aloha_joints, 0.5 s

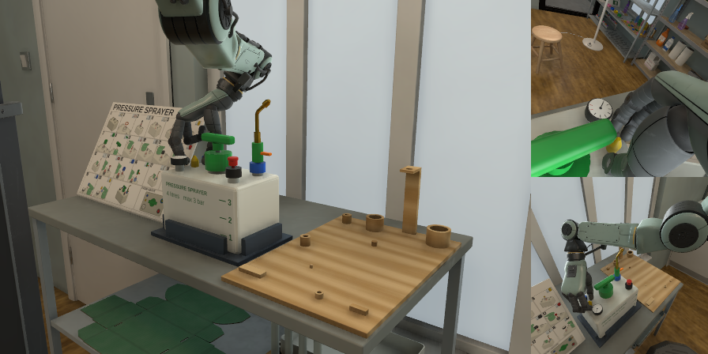R joints -80 44 40 37 -102 -97, 62 566 170, -3 -19 -98, -100 -5 4, 27, tips 20 34 148, 31 79 150, 8 80 149, -13 49 74. Torso joints 813. Base. Camera 301 -458 385, -7 97 -24, 100 7 -1
[-1.398, 0.765, 0.699, 0.640, -1.773, -1.700, 0.23, 0.020, 0.034, 0.148, 0.031, 0.079, 0.150, 0.008, 0.080, 0.149, -0.013, 0.049, 0.074, 0.813, 0.000, 0.000, 0.000]

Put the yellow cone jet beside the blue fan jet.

[-1.404, 0.818, 0.683, 0.646, -1.800, -1.672, 0.22, 0.020, 0.034, 0.149, 0.031, 0.078, 0.150, 0.008, 0.079, 0.150, -0.013, 0.048, 0.080, 0.813, 0.000, 0.000, 0.000]
